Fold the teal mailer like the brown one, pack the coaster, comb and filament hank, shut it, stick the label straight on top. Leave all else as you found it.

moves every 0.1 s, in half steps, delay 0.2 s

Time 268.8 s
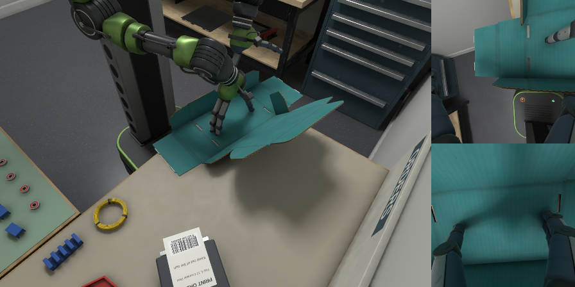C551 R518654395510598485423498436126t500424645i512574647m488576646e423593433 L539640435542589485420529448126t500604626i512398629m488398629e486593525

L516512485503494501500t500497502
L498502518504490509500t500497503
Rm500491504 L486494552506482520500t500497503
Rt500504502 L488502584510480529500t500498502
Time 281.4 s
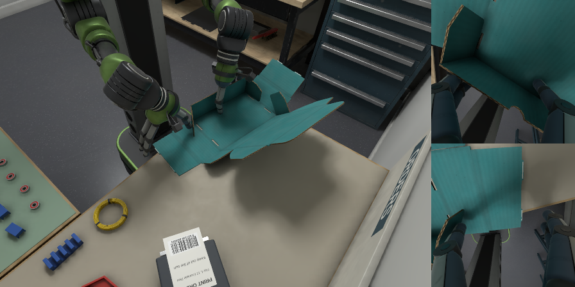C551 R473649372496600505422500437126t500426646i512574647m488573647e416594432 L514649417512597522456524413106t500561646i512437647m488439647e496594504

R553504573509500506500t500498499
R530502578508500504500
R512500566
R504500543504500502500
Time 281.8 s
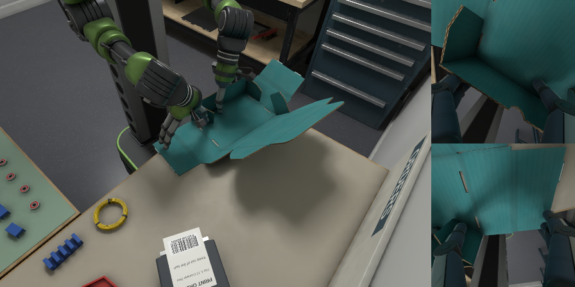C551 R483649382492599509422500437126t500425646i512574647m488573647e418594431 L514649417512597521456524413107t500562646i512437647m488438647e496594504

R500484519500500500500 Lm500499500
R498454501495500496500
R493426483490500492500
R485412462485500488500
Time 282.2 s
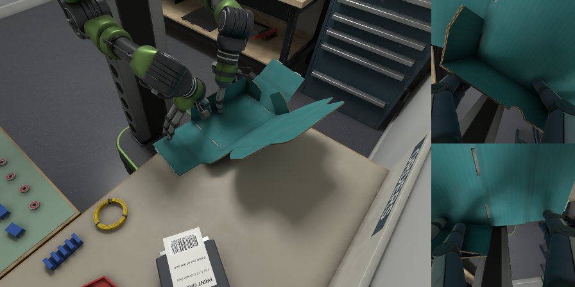C551 R484647387492599510422500438126t500425645i512574647m488573647e416594434 L514649417512597522456524413107t500562646i512438647m488438647e496594504

R473422434483500489500
R460448406480500492500
R455474384478500493500
R455494369480500494500t500501501
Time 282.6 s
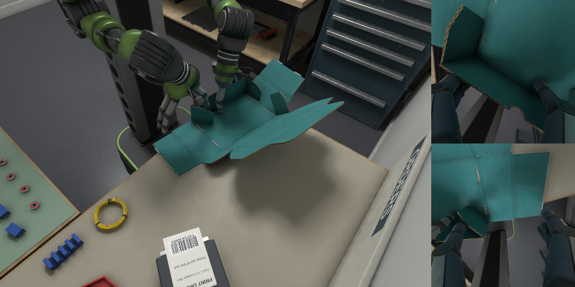C551 R481636380497600502422499438126t500424645i512574647m488573647e415594434 L514649417512597521456524413107t500562646i512438647m488437647e496594504

R470508367483500497500
R491524370487500499500
R512536375491500501500
R526546380492500503500
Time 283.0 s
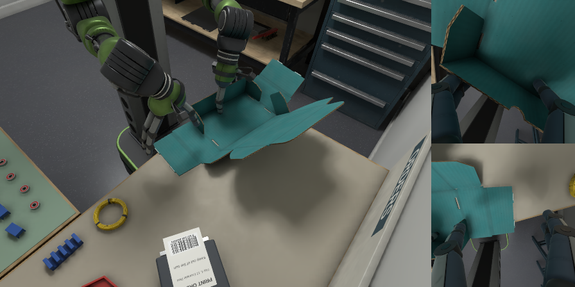C551 R475635360500600492422496438126t500425646i512574647m488573647e418593428 L514649417512597522456524413107t500562646i512438647m488437647e496594504

R539550388495500503500
R551554402498500504500
R556554439502500506500
R558552493505500504500
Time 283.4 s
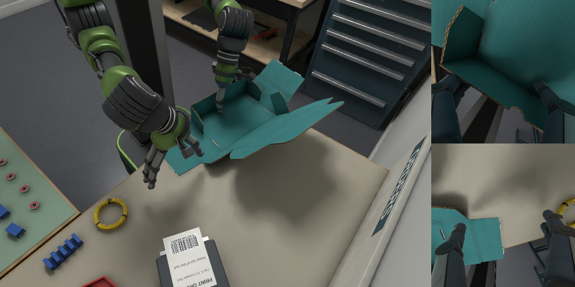C551 R481643339499599489422492438126t500425646i512574647m488573647e427588410 L514649417512597521456524413107t500562646i512438647m488437647e496594504

R539532541
R507500572497500495500
R485474586488500489500t500499499
R479458595477500479500t500499499
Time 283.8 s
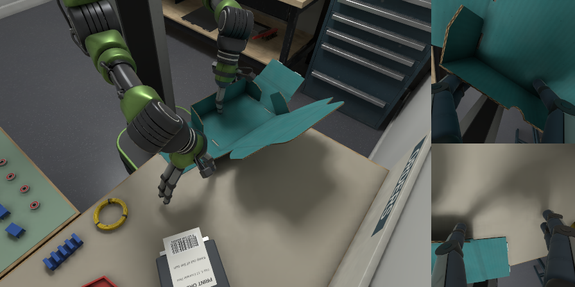C551 R487649340497600491422492438126t500426646i512574647m488573647e430587408 L514649417511597521456524413107t500562646i512437647m488437647e496594505

R494460600469500475500
R514470601464500471500
R538488595461500470500
R558508581460500469500
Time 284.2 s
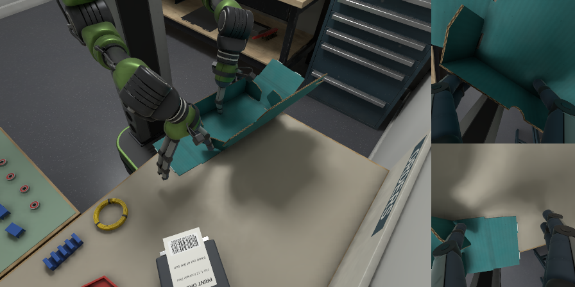C551 R486644355509597477421493439126t500425646i512574647m488573647e419593428 L514649417512597521456524413107t500562646i512437647m488437647e496594504

R570524559462498468500t500498499
R572532534466498470500
R559530514473500477500
R538520504483500485500t500498499
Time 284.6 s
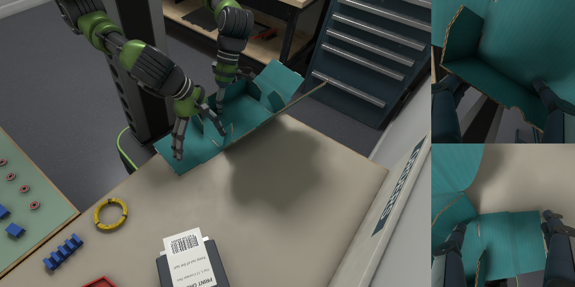C551 R497646365525587457420494440126t500425645i512574647m488573647e410594441 L514649417512597522456524413107t500562646i512437647m488437647e496594504

R525508505497500495500
R522496512510498505500
R531488518522498512500
R536484522527496516500
